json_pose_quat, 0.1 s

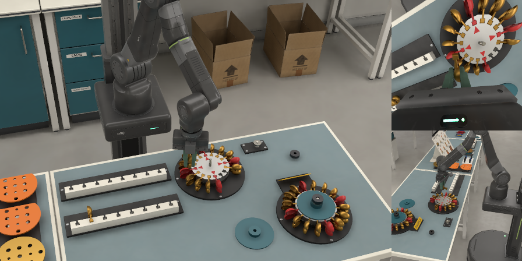R 501 105 96, 1 -2 -100, 30 95 -1, 14. Base. Camera 1700 -256 1313, -72 23 -65, 27 96 3
{"arm": {"position": [0.501, 0.105, 0.096], "rotation": [0.006, 0.153, 0.988, -0.007], "gripper": 0.014}, "base": [0.000, 0.000, 0.000]}

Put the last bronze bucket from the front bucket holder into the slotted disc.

{"arm": {"position": [0.515, 0.167, 0.096], "rotation": [0.005, -0.070, 0.998, -0.001], "gripper": 0.000}}
